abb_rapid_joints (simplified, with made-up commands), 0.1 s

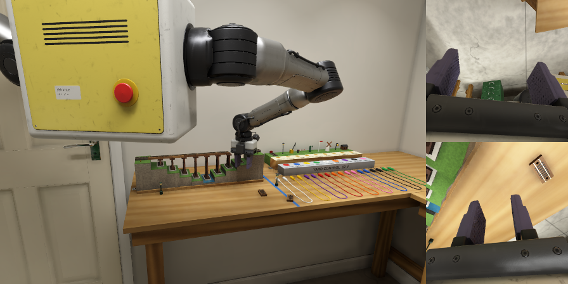R joints 82 45 -113 101 -102 63 -103, 492 -247 112, 0 0 -100, -30 -95 0, 37. L joints 16 125 11 116 133 -98 28, 302 409 603, 0 0 -100, 0 -100 0, 94. Torso joints 653. Base. Camera -502 -285 444, 96 16 -24, 16 -99 0
T_ROB_R: MoveAbsJ [81.9,45.1,-113.2,100.5,-102.0,62.9,-102.8], v10, fine, tool0;
T_ROB_R: g_MoveTo 37.4;
T_ROB_L: MoveAbsJ [16.1,124.9,11.1,116.2,133.3,-97.9,27.7], v10, fine, tool0;
T_ROB_L: g_MoveTo 94.0;
Set_torso [652.8];
Set_base [0.0,0.0,0.0];

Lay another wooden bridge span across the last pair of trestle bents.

T_ROB_R: MoveAbsJ [80.1,48.6,-115.6,99.7,-103.8,59.0,-123.8], v300, fine, tool0;
Set_base [0.0,0.1,0.0];
